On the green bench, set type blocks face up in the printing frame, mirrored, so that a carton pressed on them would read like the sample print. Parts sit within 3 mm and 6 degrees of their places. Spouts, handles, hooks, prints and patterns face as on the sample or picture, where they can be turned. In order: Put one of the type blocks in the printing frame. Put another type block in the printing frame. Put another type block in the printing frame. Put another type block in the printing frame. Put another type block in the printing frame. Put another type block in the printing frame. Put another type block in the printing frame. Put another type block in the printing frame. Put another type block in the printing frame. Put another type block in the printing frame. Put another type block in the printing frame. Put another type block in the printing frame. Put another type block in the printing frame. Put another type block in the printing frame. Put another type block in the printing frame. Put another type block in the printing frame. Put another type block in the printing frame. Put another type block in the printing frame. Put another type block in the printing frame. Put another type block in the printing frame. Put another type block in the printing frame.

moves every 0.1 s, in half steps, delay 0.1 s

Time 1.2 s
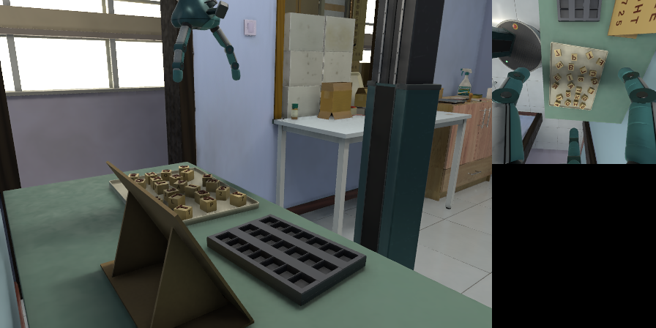C516 R473506452500600500402500481148t500416653i573542653m427542653e505427487

hold
B502500504
B506500514
B511500528
R499502496 B517501542
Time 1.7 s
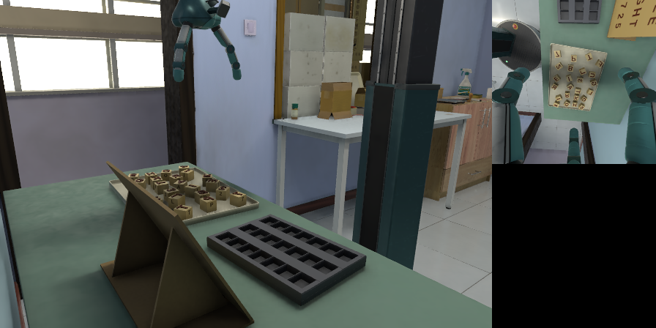C516 R474506450500600500402500479148t500416653i573542653m427542653e505427486

B523501555
B527502564
R499502496 B530502572
B532502577
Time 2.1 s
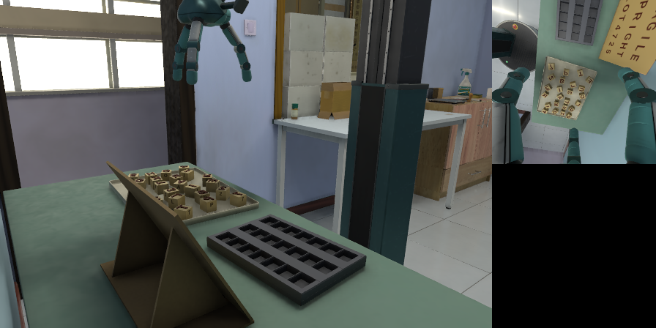C516 R481506429500600500407500464148t500416653i573542653m427542653e506428471

B534502578
B533502579
B531502576
B529502570
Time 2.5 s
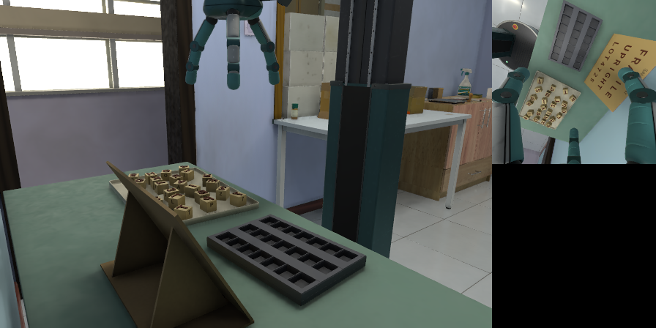C516 R496506403500600500417500444148t500416653i573542653m427542653e511428450

B526502560
B521501550
B515501537
R499498504 B510501523
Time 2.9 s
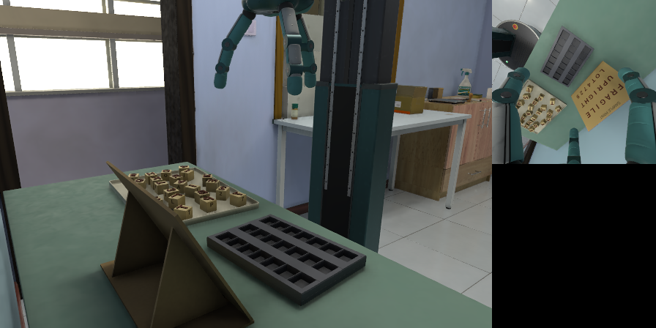C516 R510506385500600500428500431148t500416653i573542653m427542653e519428434

hold
R497496505
hold
hold
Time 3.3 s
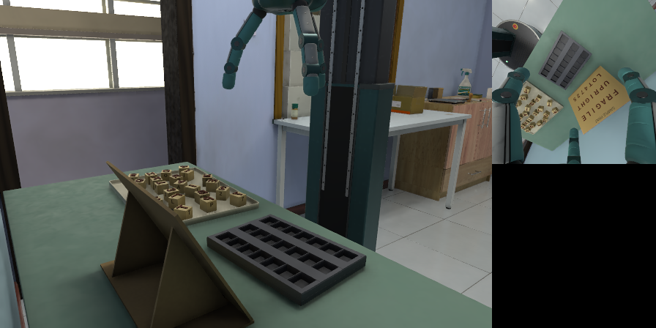C516 R513506383500600500429500429148t500416653i573542653m427542653e520427430

R500502500
hold
hold
hold
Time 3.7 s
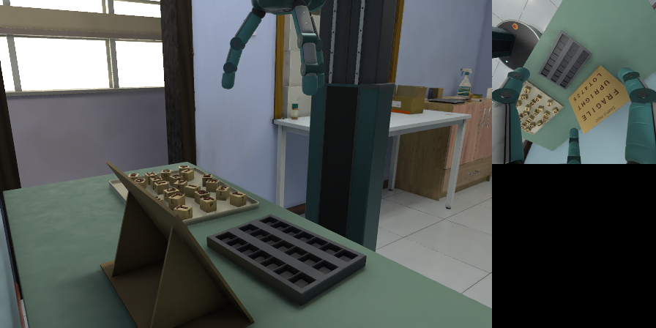C516 R513506383500600500429500429148t500416653i573542653m427542653e520427430

hold
B500500500
R496502501500502500500
R489504498498504500500
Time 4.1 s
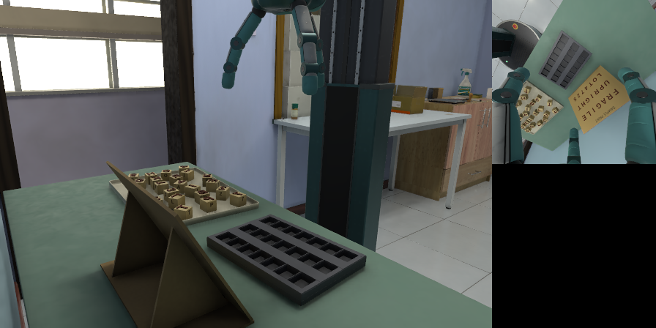C516 R513506384500600500429500429148t500416653i573542653m427542653e520427430

R479508497497510503500
R466510496497514503500
R454516498495520503500
R445520501495524503500e474536521
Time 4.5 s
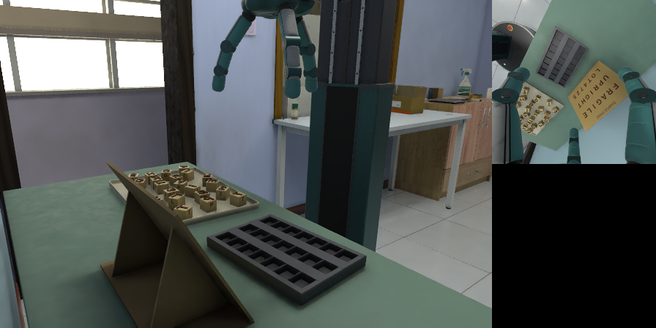C516 R508508383498600498424498435148t500416653i573542653m427542653e518430431

R435522503493530506500e467534524
R426526507491534506500e464552531
R418524511489538507500e461556536
R412528521489542507500e460564540
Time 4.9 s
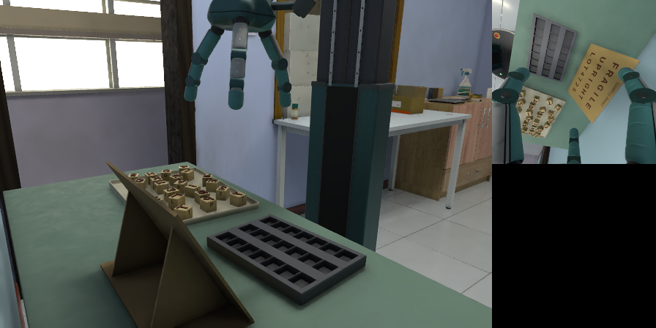C516 R494512384494600494412491453148t500416653i573542653m427542653e512438436

R408526528489546507500e462566548
R406526539489550505500
R405524549489552505500
R408522561489554505500
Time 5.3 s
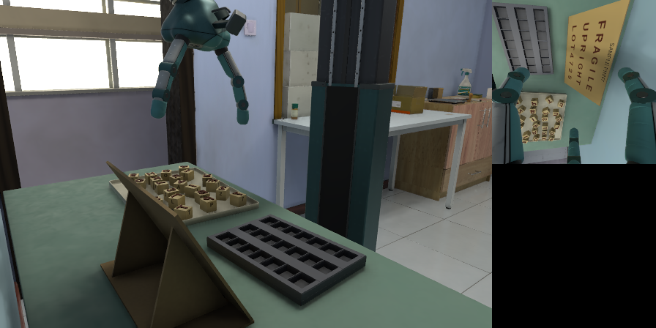C516 R475518390487599490402486486148t500416653i573542653m427542653e504451446

R412520570486554503500
R420518579486556501500
R428512587486556501500
R440508592486556501500
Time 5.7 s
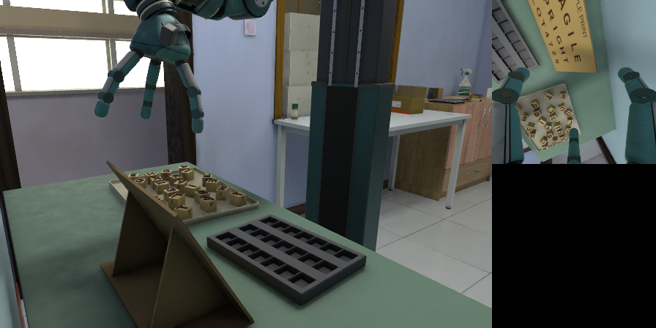C516 R457522405481597487405485526148t500416653i573542653m427542653e498466461

R449504598486554501500
R462500599485552499500
R473496601483552498500
R484494596483550498500
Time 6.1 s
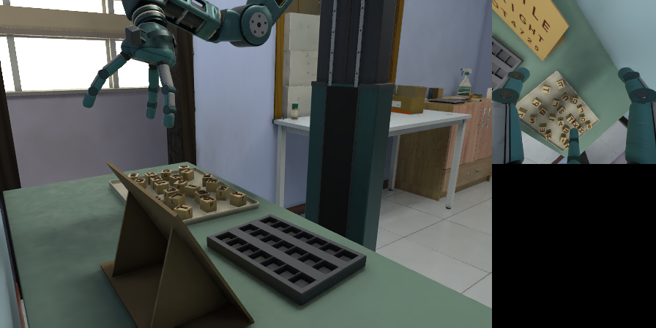C516 R447522425476596485421490561148t500416653i573542653m427542653e500479478

R493490592485546497500
R502486588485542497500
R509484582485538497500
R516484574487536497500
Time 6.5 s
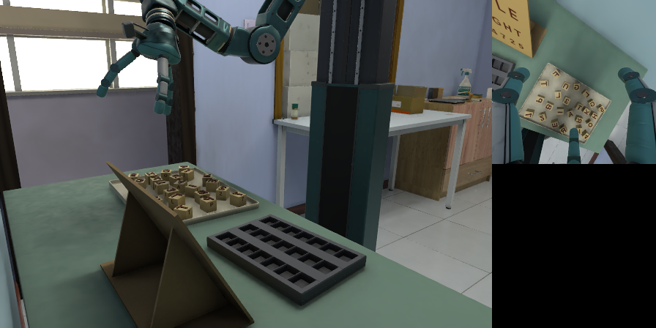C516 R446520444473595482445500584148t500416653i573542653m427542653e507489492

R520484565487532497500
R522484558487528497500
R524484550489524496500
R522484540491522498500
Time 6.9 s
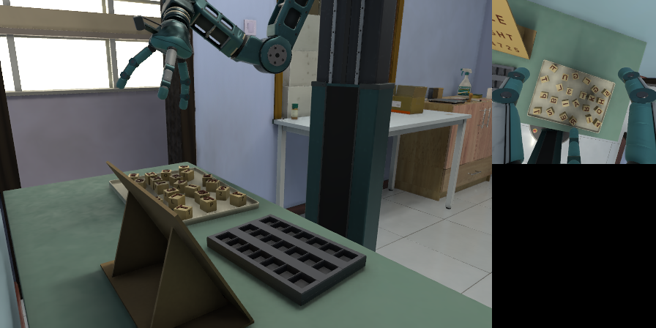C516 R450516457471593479465510593148t500416653i573542653m427542653e515495501

R520486530493518497500
R516490525493512497500
R512492518496508499500
R507496511
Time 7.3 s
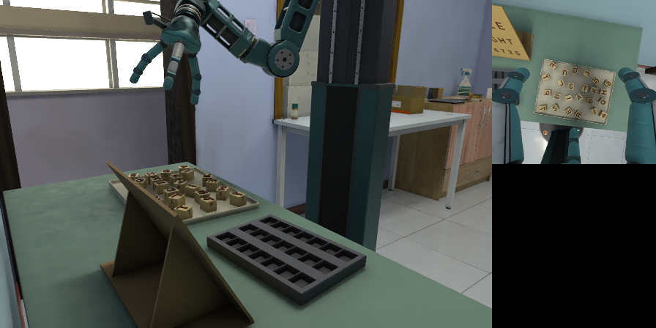C516 R454514463470592477476516596148t500416653i573542653m427542653e521498505

R503498503500502500500
R500500500
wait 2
R500502500t500505500i496498500m504498500
R499508504502498500500t500510500i491495500m509495500
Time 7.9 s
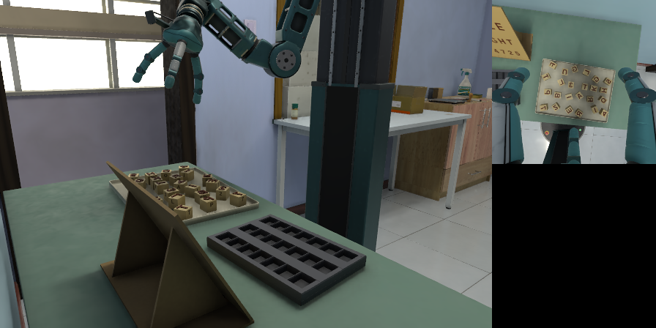C516 R455513464469592477477516596148t500416653i573542653m427542653e523498506

R499522513503496497500t500512500i490494500m510494500
R499536523507494494500t500510500i491495500m509495500
R502552533509490494500t500507500i491495500m509495500
R501562539510488491500t500505500i491495500m509495500
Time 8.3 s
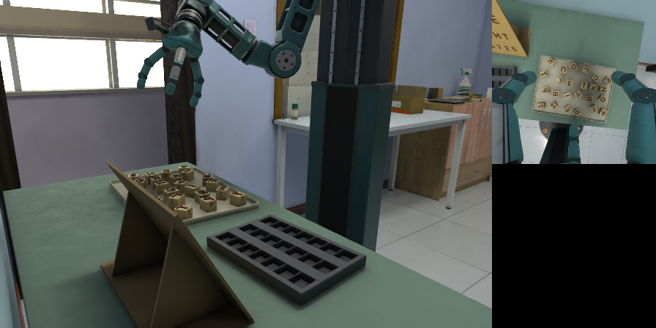C516 R455517466472594479475514596127t500428653i562536653m438536653e523498506

R502570543512486491500t500505500i491495500m509495500
R500572545514486490500t500506500i491495500m509495500
R500572545514486490500t500507500i490494500m510494500
R500572545512486489500t500508500i490494500m510494500
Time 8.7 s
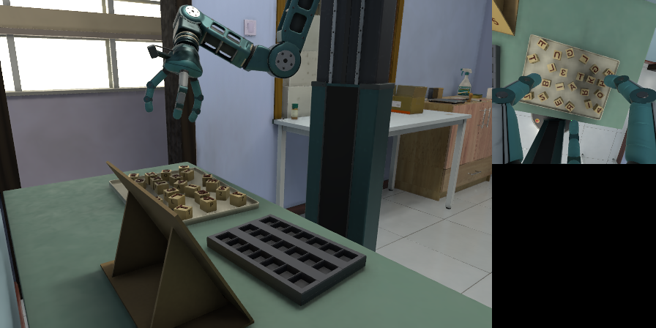C516 R455531475479596484467508594107t500435653i552530653m448530653e523499508

R500572545512486489500t500508500i490494500m510494500
R500572545512486489500t500508500i491495500m509495500
R500572545512486491500t500508500i496497500m504497500
R500574543512486489500t500508500i497498500m503498500
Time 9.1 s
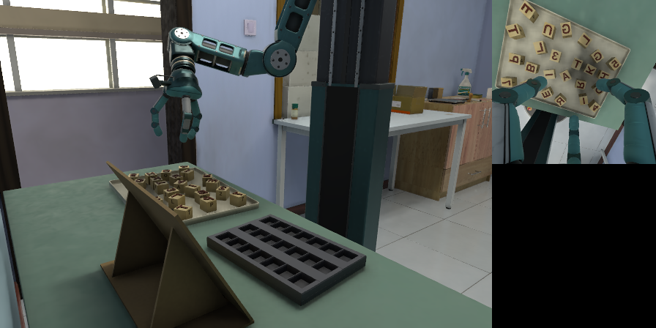C516 R455546484488599491458504591083t500445653i541524653m459524653e520498509

R500576543510486489500t500510500
R500576541510486489500t500505499i491495498m509495498
R500566535508488492500t500501500i499499500m501499500
R499552529506490492500t500503499i497498499m503498499
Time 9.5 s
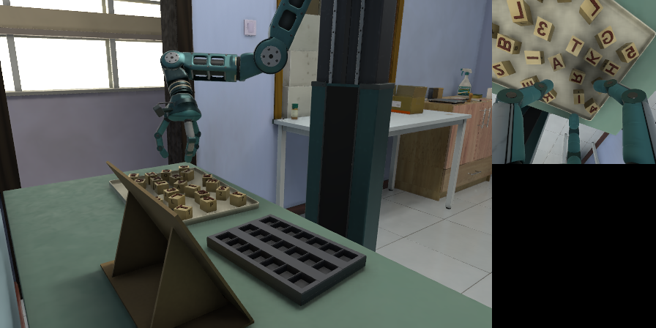C516 R456562493496600497449501586071t500455653i537521653m463521653e514496511

R500532518t500502500i503502500m497502500
R500514508501496498500
R500504502502498500500
R500500500
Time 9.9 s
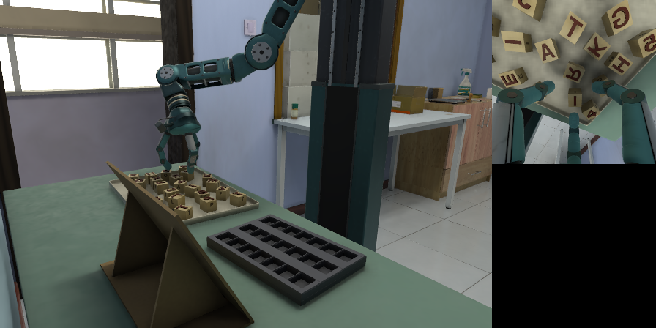C516 R456569498500600499445501583068t500457652i536521652m464521652e509493512

hold
hold
hold
Rt500512501i494497502
Rt500509503
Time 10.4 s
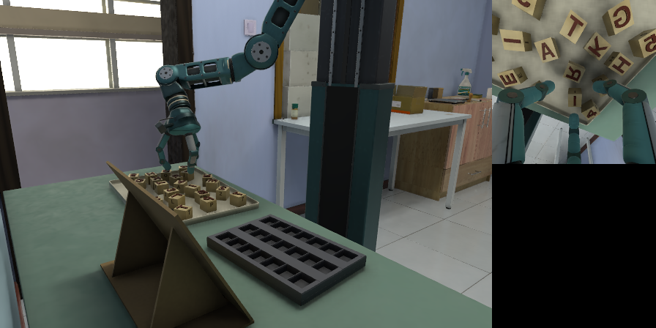C516 R456570498500600500444500583069t500457652i537521652m463521652e509493511

Rt500510502i494497502
Rt500512501i493496502
Rt500515499i492496501
Rt500515498i491495500
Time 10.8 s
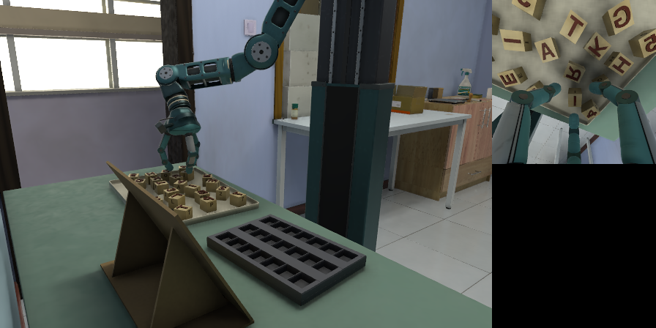C516 R456570498500600500444500583057t500469655i531518654m463521652e509493511

Ri490494499
Ri490494498
Ri491495498
hold
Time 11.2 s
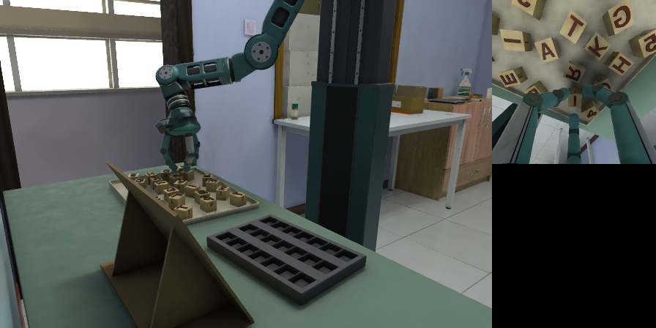C516 R456570498500600500444500583039t500483653i520512654m463521652e509493511

Ri496498499
hold
hold
R499506502
R499512502
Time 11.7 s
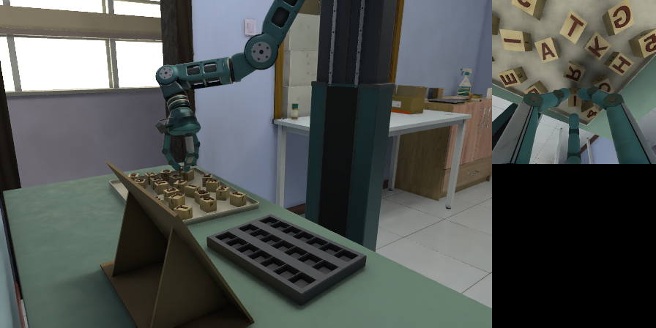C516 R456570498500600500444500583034t500484653i514508653m463521652e509493511

R499520502
R500522500
R500518500
R500512500
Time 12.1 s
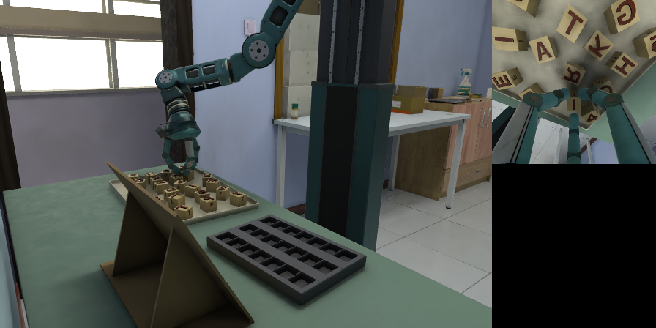C516 R456573498500600500444500583034t500484653i514508653m463521652e507492512

R500506500
hold
hold
Rt500506500i495497500m507496501
hold
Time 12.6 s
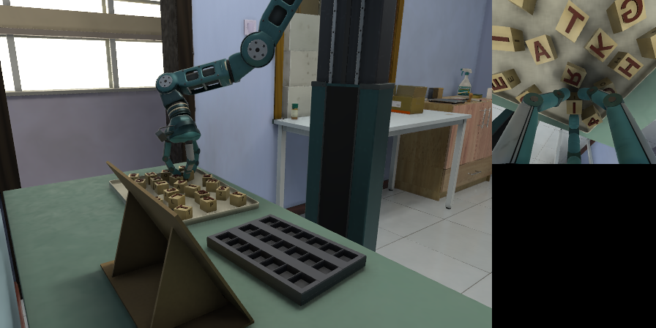C516 R456575498500600500444500583034t500484653i514508653m463521652e507492512

hold
Rt500503500m504497500
Rt500504499i496498499m507496499
Rt500505498i495497498m509495497
Rt500505497i494497498m511493497
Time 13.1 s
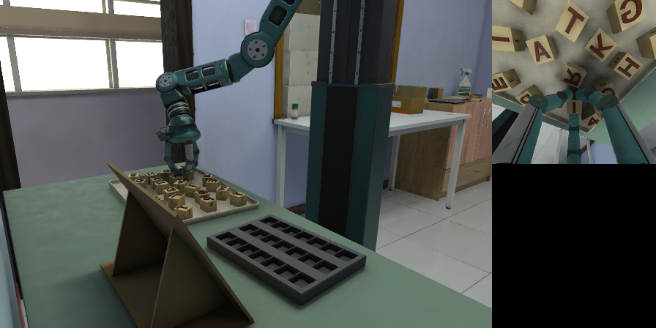C516 R456575498500600500444500583024t500489653i510506653m467519653e507492512

Rt500505496i494497497m512493496
Rm514492496
Ri495497497
hold
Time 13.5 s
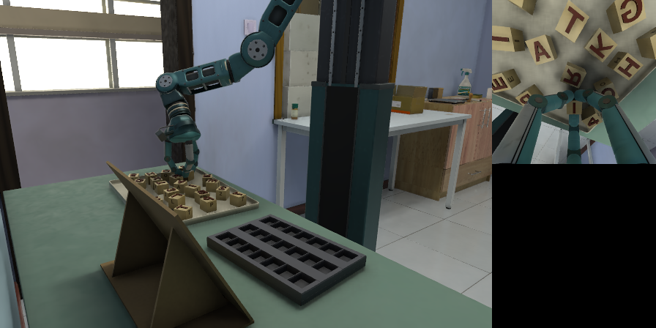C516 R456575498500600500444500583021t500491651i508505653m468519653e507492512

hold
R500496500
R500490500
R500478500
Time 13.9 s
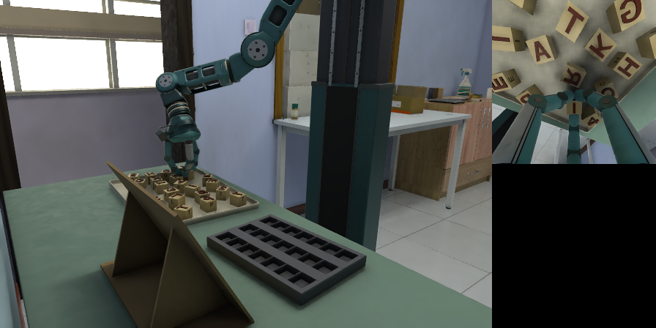C516 R455574498500600500444500583021t500491651i508505652m468519653e507492512

R501464498
R504456491
R509456479500502500500
R518460455500504500500
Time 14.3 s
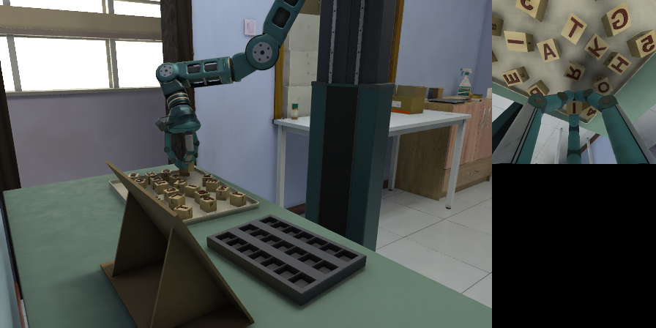C516 R456567497500600500445500583021t500491651i508505652m468519653e510494511

R530468429500506500500
R542472402500510500500
R549474386500512500500
R551472379500512500500
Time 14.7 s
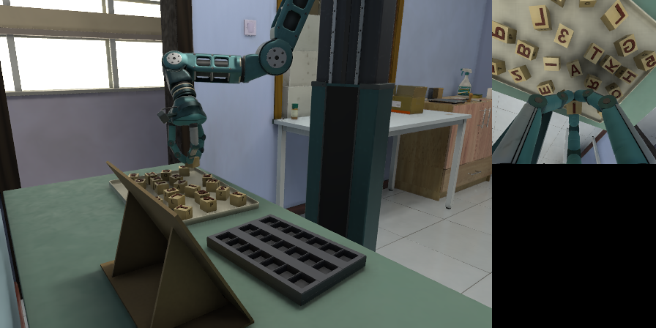C516 R463560481500600501449499586021t500491651i508505652m468519653e518497507

R553472376498512500500
R553474376498512499500
R551474377498512499500
R550474375498512500500
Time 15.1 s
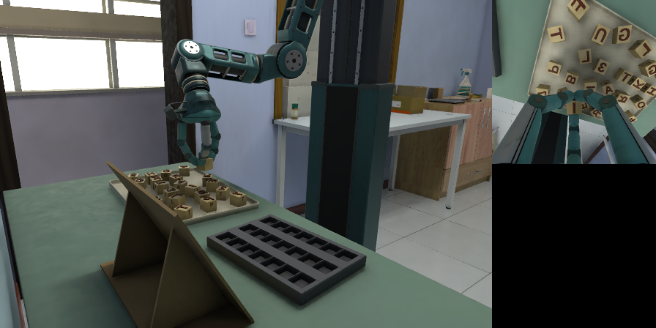C516 R474555456500600501457499590021t500491651i508505652m468519653e525499501

R552472374498512500500
R552472374498512500500
R550472375498512500500
R551474377500512498500
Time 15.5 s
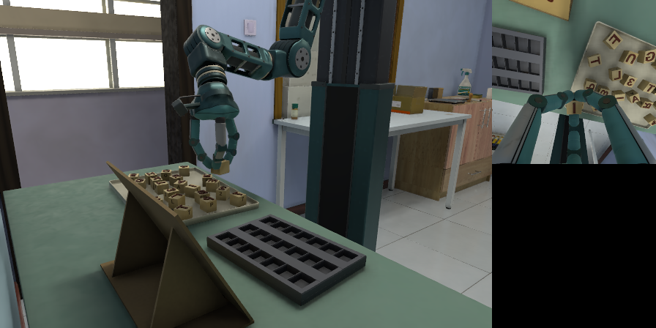C516 R484549430500600501464499593021t500491651i508505652m468519653e526498493

R551472377500512498500
R551472377498512500500
R552472374498512500500
R551474379498512500500
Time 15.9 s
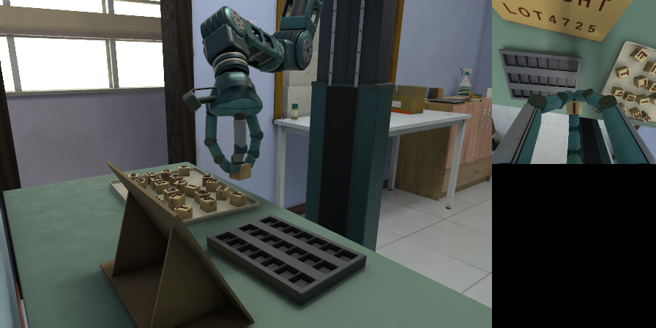C516 R495543405500600501473499596021t500491651i508505652m468519653e526493479

R548474384498510500500
R542478402498508500500
R533480422498508500500
R519488452
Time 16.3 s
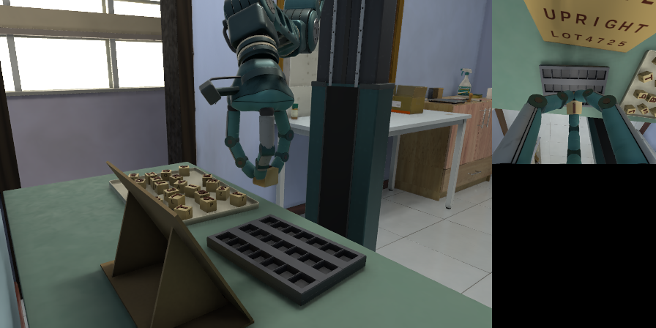C516 R505539383500600501479499598021t500491651i508505652m468519653e526484462

R509494475
hold
hold
hold
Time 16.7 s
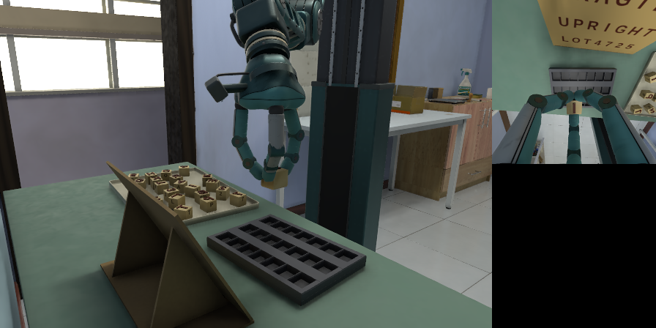C516 R507538378500600500481500598021t500491651i508505652m468519653e527479456

hold
hold
R500508500e500508500
R500520500e500522500
R500536500e500536500
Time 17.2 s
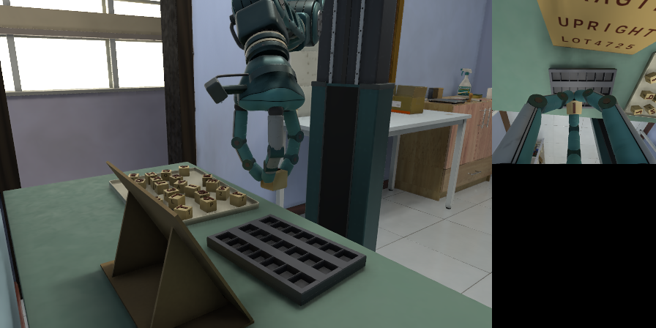C516 R506539378500600500481500598021t500491651i508505652m468519653e527480457

R500548500e500542500
R500554500e500542500
R500548500e500542500
R500542500e500542500
